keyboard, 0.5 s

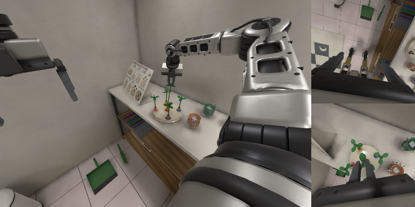R 95 261 597, 6 94 34, 98 0 -18, 15. L -247 131 179, 0 100 0, 71 0 71, 110. Base. Head -45 35. Camera 501, 0 57 82, 100 0 0

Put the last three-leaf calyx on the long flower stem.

R> a9 f25 s4 x15
